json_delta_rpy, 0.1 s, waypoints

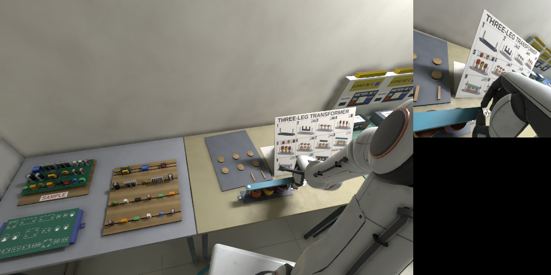R 544 -122 100, 2 0 -100, 98 -22 2, 5, tips 24 47 155, 26 86 156, 9 62 104, -14 57 93, -30 54 83. Base. Camera 19 173 859, 67 15 -73, 22 -98 0

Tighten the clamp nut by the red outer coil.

{"arm": {"position": {"x": 0.7, "y": 1.3, "z": 11.5}, "rotation": {"roll": 0.0, "pitch": 0.1, "yaw": 4.5}, "thumb": {"thumb_x": 0.1, "thumb_y": 0.1, "thumb_z": 0.0}, "index": {"index_x": 0.0, "index_y": -0.3, "index_z": 0.8}, "middle": {"middle_x": 0.0, "middle_y": 0.5, "middle_z": 0.6}, "ring": {"ring_x": 0.0, "ring_y": 0.0, "ring_z": 0.7}, "little": {"little_x": 0.1, "little_y": 1.3, "little_z": 1.7}}, "base": {"forward": 0.0, "left": 0.2, "turn_left": 0.0}}
